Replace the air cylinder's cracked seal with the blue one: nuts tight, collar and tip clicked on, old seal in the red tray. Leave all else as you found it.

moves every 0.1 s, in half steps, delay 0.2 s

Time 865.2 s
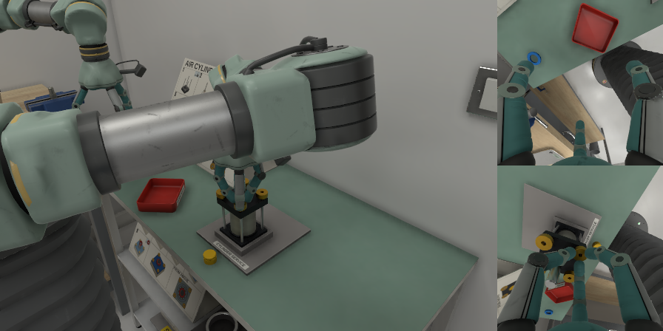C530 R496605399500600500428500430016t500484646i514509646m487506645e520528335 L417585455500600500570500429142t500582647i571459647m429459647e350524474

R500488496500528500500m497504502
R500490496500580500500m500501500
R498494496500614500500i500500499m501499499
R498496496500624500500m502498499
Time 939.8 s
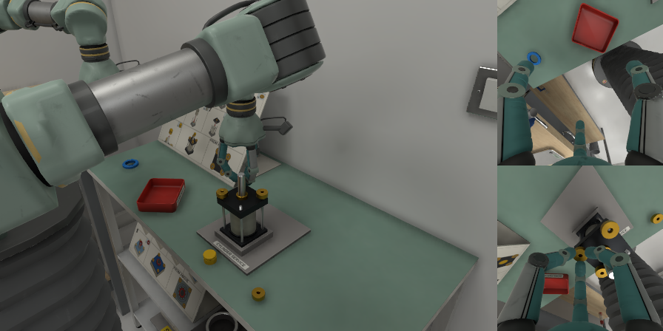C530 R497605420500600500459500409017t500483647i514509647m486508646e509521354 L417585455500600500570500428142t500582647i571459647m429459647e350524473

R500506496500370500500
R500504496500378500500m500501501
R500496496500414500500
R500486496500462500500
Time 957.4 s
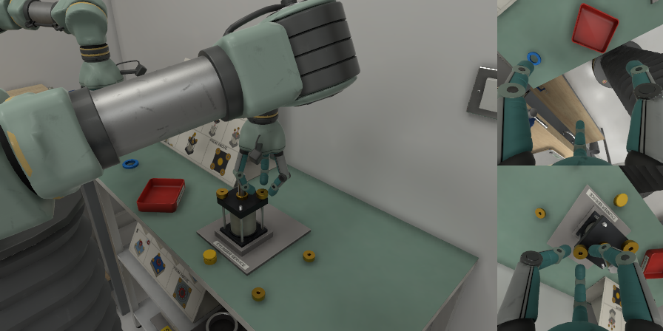C530 R508605409500600500422500563032t500475647i521512647m479512647e516522342 L418585455500600500570500428142t500582647i571459647m429459647e350524473

R499504498
hold
hold
hold
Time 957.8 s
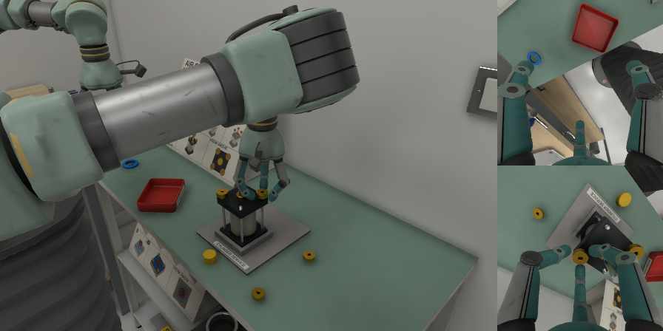C530 R507607409500600500422500563032t500475647i521512647m479512647e516523343 L418585455500600500570500428142t500582647i571459647m429459647e350524473

R498498496500498500500t500505500i496498500m504498500
R498496496500496500500i496497500m505497500
R498496496500496500500t500505500i495497500
R500496496500496500500t500505500i495497500m505497500
R500498496500496500500t500501499i498499499m502499499
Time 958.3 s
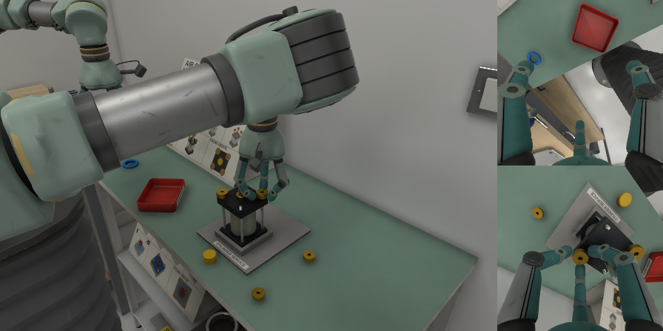C530 R507607409500600500421500561025t500480647i518510647m483510647e516523343 L418585455500600500570500428142t500582647i571459647m429459647e350524473

R500498496500488500500t500509496i489493494m511493494
R499498498500452500500t500516492i480488487m521488487
R499498498500412500500t500521489i474484482m527485482
R499496498500384500500m527486482
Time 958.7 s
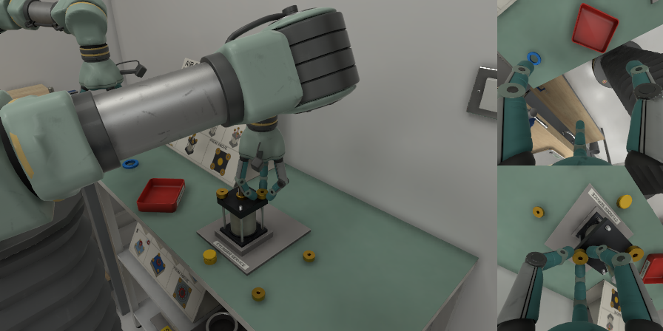C530 R507607409500600500418500557021t500482646i516510647m484509647e516523343 L418585455500600500570500428142t500582647i571459647m429459647e350524473

R498496496503374501500
R498496496503370501500
R498496496502378499500
R498496496500414500500
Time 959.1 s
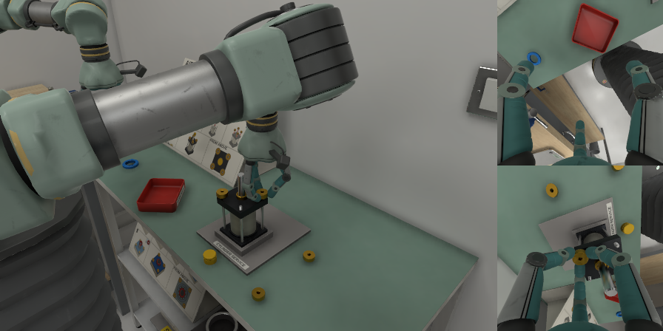C530 R507607409500600500400500492019t500483646i515509646m484508646e516522343 L418585455500600500570500428142t500582647i571459647m429459647e350524473

hold
hold
hold
hold
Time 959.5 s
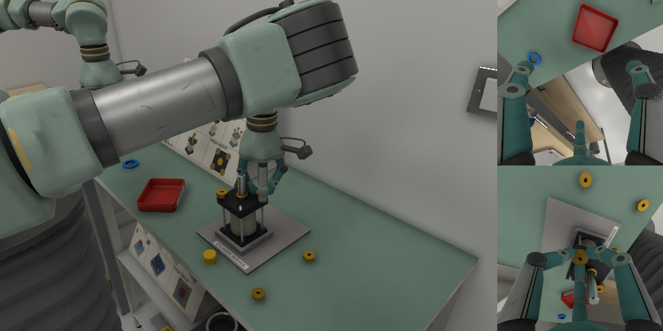C530 R507607409500600500415500447019t500483646i515509646m484508646e515522343 L418585455500600500570500428142t500582647i571459647m429459647e350524473

Rt500517491i479487486m523489485
R499492498t500507497i491494495m510495495
R498482496t500499500i501500500m499500500
R498470496t500498500i501501500m498501500
R498472496t500498500i502501500m498501500
Rt500497500i502502500m497502500
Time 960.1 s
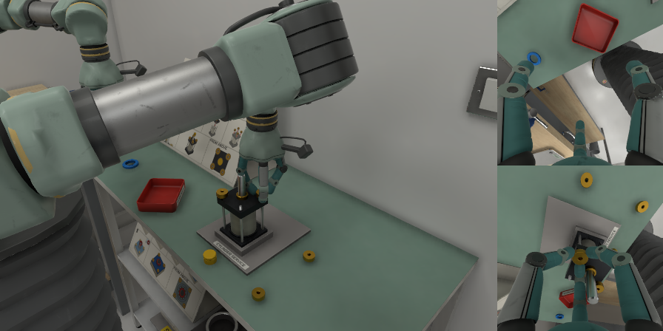C530 R507606409500600500415500447023t500481647i517510646m483509647e515520343 L418585455500600500570500428142t500582647i571459647m429459647e350524473

R500496496i503502500
R501498497t500498500m498502500
hold
R499498498500506500500t500504500i497498500m504499500
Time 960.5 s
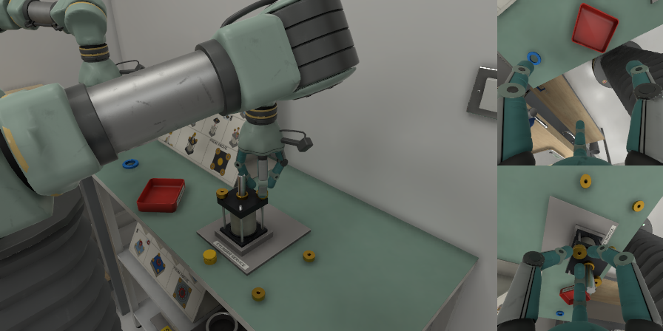C530 R507604409500600500415500447028t500478646i519511646m480510647e515519343 L417585455500600500570500429142t500582647i571459647m429459647e350524473

R499498498500544500500e497500506
R499498498500586500500t500505500m504498500
R498498496500616500500t500505500i496498500m504497500
R498496496500628500500i496498500m504497500
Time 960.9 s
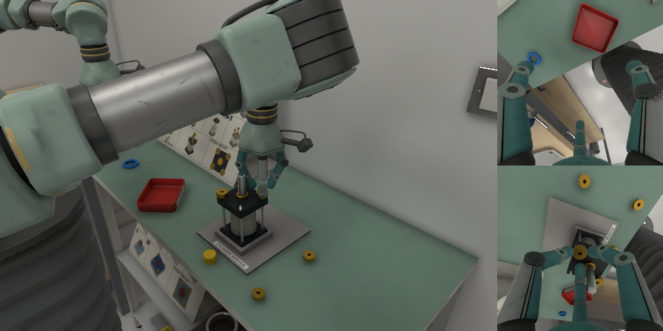C530 R507604409500600500408500460023t500481646i517510646m483510647e515519343 L418585455500600500570500429142t500582647i571459647m429459647e350524473

R498498496499630498500t500501500i498499500m501499500
R501498497499624498500t500507497i492495496m509495495
R501498497500586500500t500501500i499499500m501500500
R499498498500544500500t500506497i492495496m509495496
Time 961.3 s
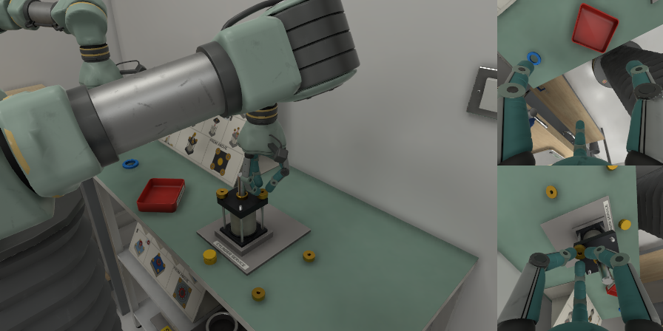C530 R507604409500600500406500535015t500485646i514508646m486508647e515520342 L418585455500600500570500428142t500582647i571459647m429459647e350524473

Rt500511494i486492491m514492491
Rt500497502i502501502m497502502
Rt500494503
Rt500492503i508505504m492505504
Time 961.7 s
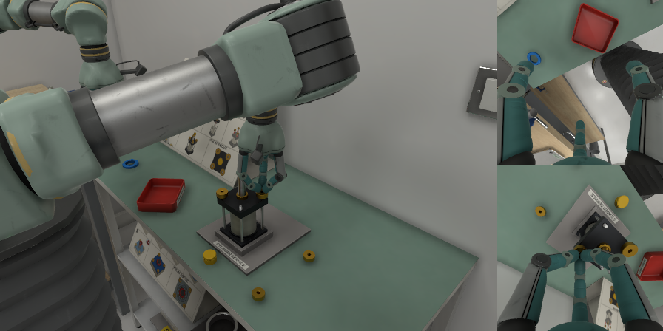C530 R507604409500600500420500560000t500492643i506503642m494503643e516521342 L418585455500600500570500428142t500582647i571459647m429459647e350524473

R500506496
R500516496500492500500
R500516496500456500500
R498510496500416500500
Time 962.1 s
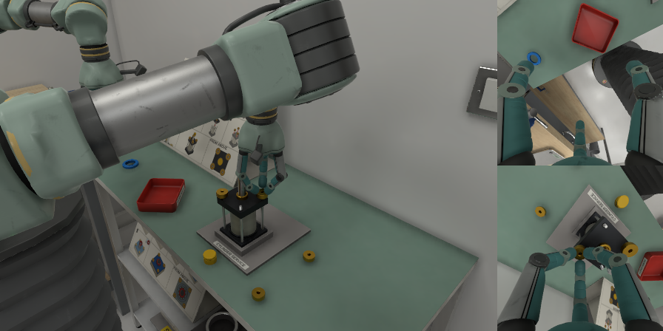C530 R507605409500600500420500560016t500484647i514508647m486508647e516521343 L418585455500600500570500428142t500582647i571459647m429459647e350524473

R498508496500386500500
R500508496500376500500m499502501
R500508496498372501500
R500506496498378501500
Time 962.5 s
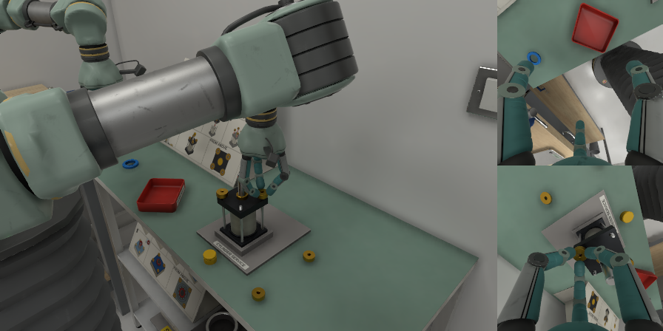C530 R507605409501600500401501514016t500483647i514509647m486507646e515521343 L417585455500600500570500428142t500582647i571459647m429459647e350524473

R500496496498414501500i500499500m499503501
R500488496500462500500
R498488496500528500500t500501500m499503502
R498490496500582500500m499501501e497496504
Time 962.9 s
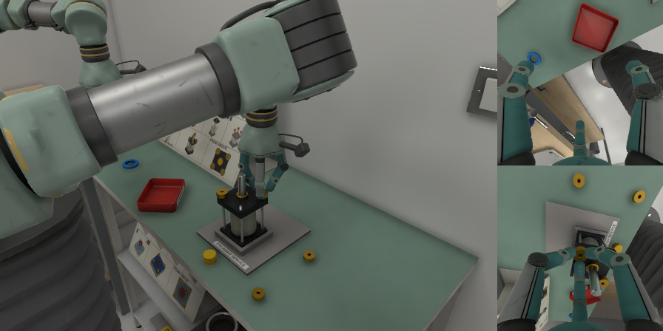C530 R507605409500600500412500452017t500483647i514509647m486508646e515520343 L418585455500600500570500428142t500582647i571459647m429459647e350524473

R498492496500614500500m500499500
R498494496500624500500
R498496496500626500500t500499500
R499500498500620500500
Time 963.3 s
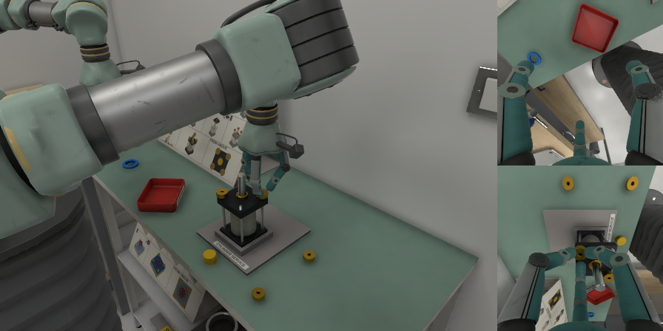C530 R507604409500600500400500498017t500484647i514508647m485509647e515519343 L418585455500600500570500428142t500582647i571459647m429459647e350524473

R499510498500584500500
R499516498500536500500
R498514496500470500500
R498506496500418500500
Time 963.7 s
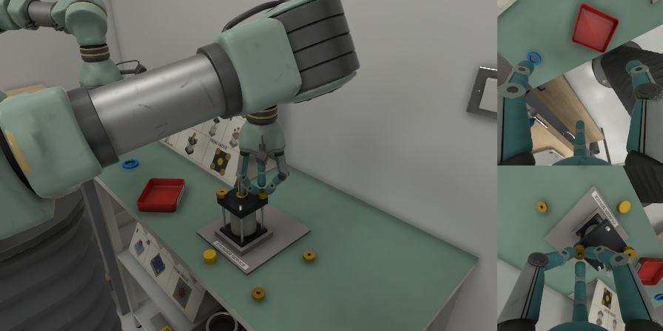C530 R507605409500600500418500558018t500483647i514508647m485509647e516521343 L418585455500600500570500428142t500582647i571459647m429459647e350524473

R500506496500384500500
R501506497500374500500t500501500
R501506497500370500500m502500499
R499504498500378500500
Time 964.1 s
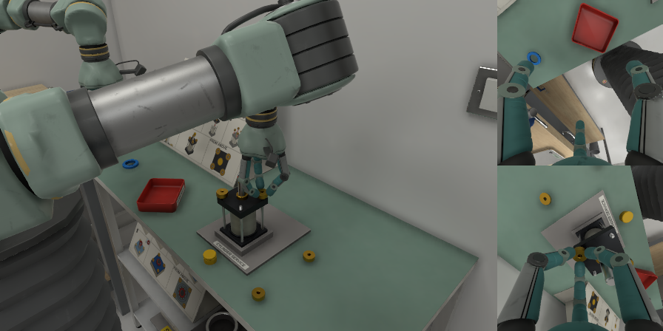C530 R507605409500600500401500515018t500483647i514509646m485508647e515521343 L417585455500600500570500428142t500582647i571459647m429459647e350524473

R498496496500414500500m502500500
R498486496500462500500
R498486496500526500500
R498488496500580500500
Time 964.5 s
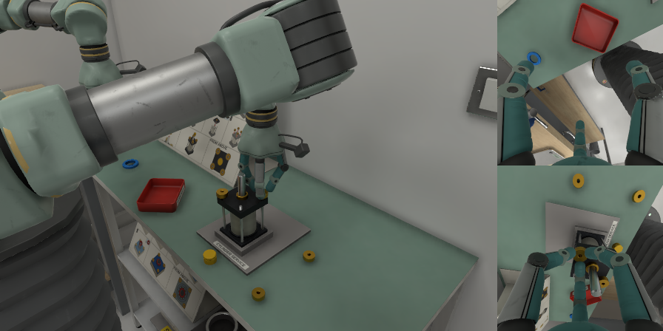C530 R507605409500600500412500453018t500483647i514509647m485508647e515519343 L418585455500600500570500428142t500582647i571459647m429459647e350524473

R498494496500612500500m499500500e499502503
R498496496500624500500m499500500
R501498497500626500500
R499498498500620500500
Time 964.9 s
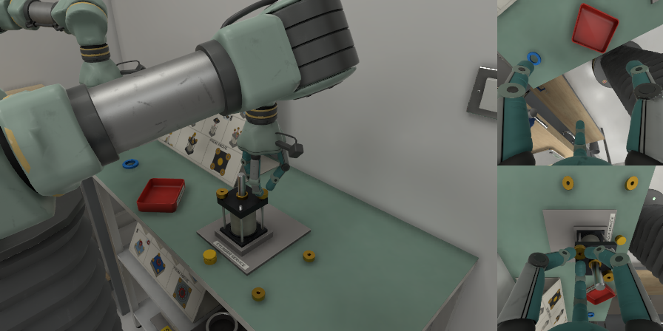C530 R507604409500600500400500498016t500484647i514508647m486508647e515519343 L418585455500600500570500428142t500582647i571459647m429459647e350524473

R501508497500584500500
R501516497500536500500
R500516496500470500500
R498508496500418500500
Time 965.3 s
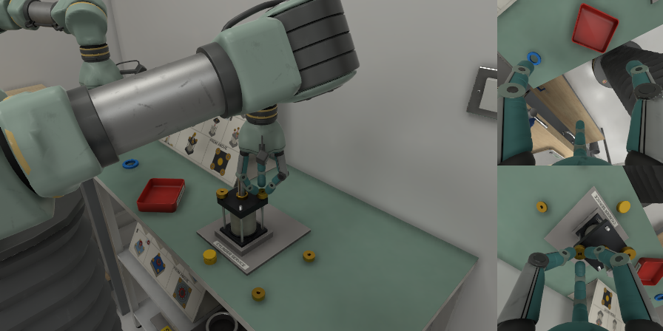C530 R507605409500600500418500558017t500484647i514508647m486508647e516521343 L418585455500600500570500428142t500582647i571459647m429459647e350524473

R498506496500384500500
R499506498500374500500
R499506498500370500500
R498504496500378500500m500501501
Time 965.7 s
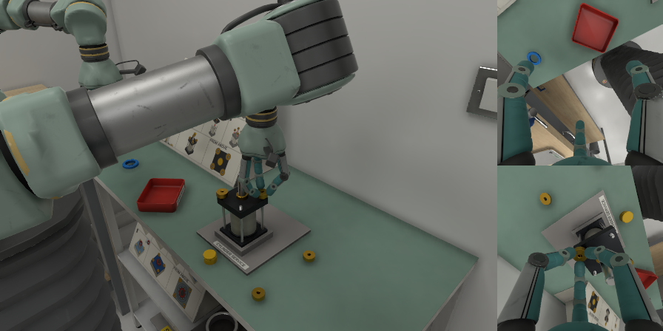C530 R507605409500600500401500515017t500484647i514508646m485507646e515520343 L417585455500600500570500428142t500582647i571459647m429459647e350524473

R498496496500414500500t500499500m500501501
R498488496500462500500
R498486496500526500500
R498488496500580500500e497496504
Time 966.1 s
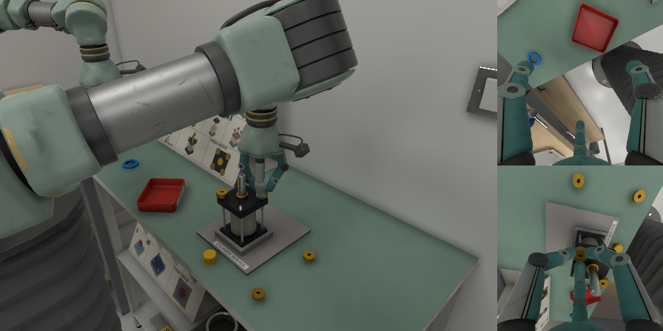C530 R507605409500600500412500453018t500483647i514509647m485508647e515519343 L418585455500600500570500428142t500582647i571459647m429459647e350524473

R498494496500612500500t500501500
R498496496500624500500
R499498498500626500500
R501498497500620500500
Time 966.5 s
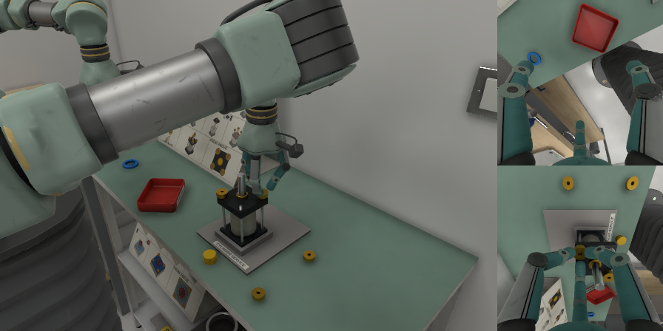C530 R507604409500600500400500498017t500483647i514508647m486509647e515519343 L418585455500600500570500428142t500582647i571459647m429459647e350524473

R501508497500584500500
R501516497500536500500
R498516496500470500500
R498508496500418500500
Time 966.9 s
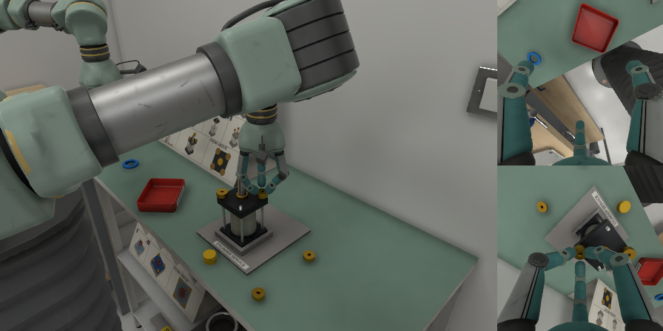C530 R507604409500600500418500558017t500484646i514508647m486509647e516521343 L418585455500600500570500429142t500582647i571459647m429459647e350524473

R498506496500384500500
R499506498500374500500m501500499
R499506498500370500500
R500504496500378500500
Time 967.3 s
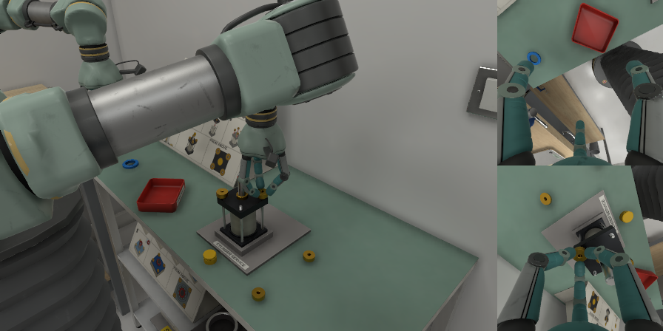C530 R507605409500600500401500515017t500484647i514508646m485508647e515520343 L417585455500600500570500428142t500582647i571459647m429459647e350524473

R498496496498414501500m501501500
R498486496498462501500
R498486496500526500500
R498488496500580500500e498494501
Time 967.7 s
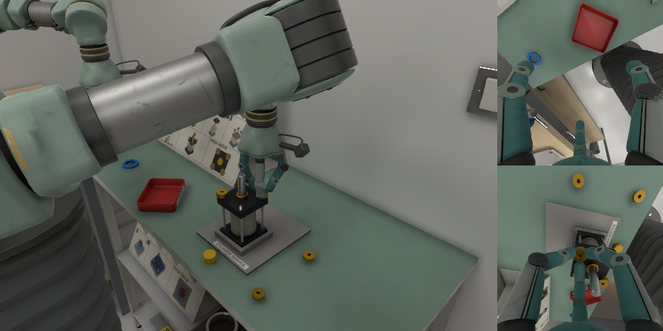C530 R507605409500600500412500453018t500483647i514509647m485508646e515519343 L418585455500600500570500428142t500582647i571459647m429459647e350524473

R498494496500612500500
R499496498500624500500
R499498498500626500500
R501500497500620500500
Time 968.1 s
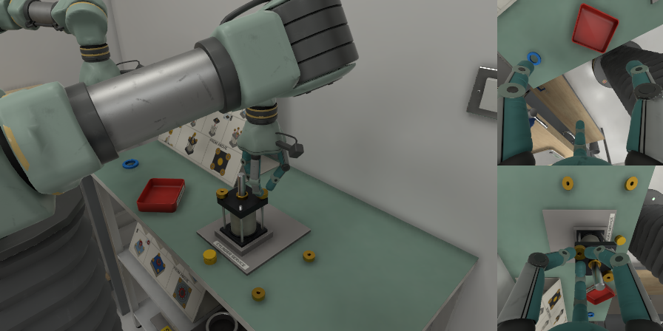C530 R507603409500600500400500498017t500484647i514508647m486509646e515519343 L418585455500600500570500428142t500582647i571459647m429459647e350524473

R501508497500584500500
R500516496500536500500
R498514496500470500500
R498508496500418500500m499500501
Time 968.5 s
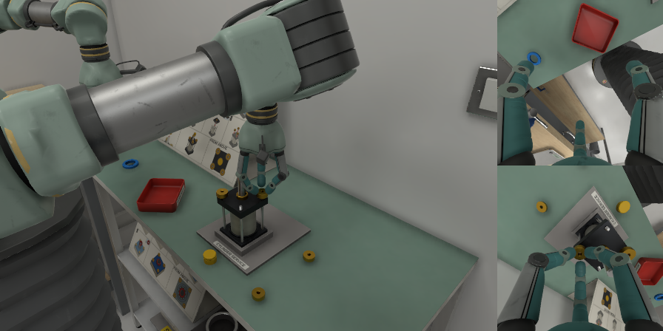C530 R507604409500600500418500558017t500484647i514508647m486509646e515521343 L418585455500600500570500428142t500582647i571459647m429459647e350524473

R498506496500384500500m499500501
R501506497500374500500
R501506497500370500500
R499506498500378500500
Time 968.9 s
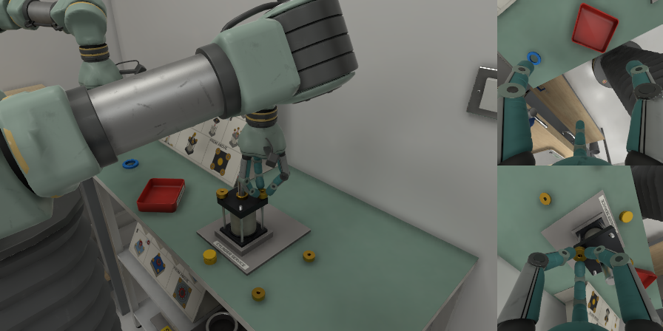C530 R507605409500600500401500515017t500483647i514508646m486508646e515520343 L417585455500600500570500428142t500582647i571459647m429459647e350524473

R498506496500414500500
R498506496500454500500
Rm499502502
hold
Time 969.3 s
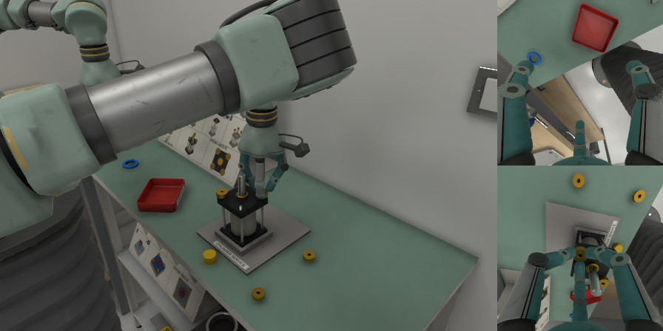C530 R507605409500600500412500453017t500483647i514509647m486507646e515520343 L417585455500600500570500428142t500582647i571459647m429459647e350524473

hold
R498496496i500498500
R498486496500506500500
R498486496500542500500
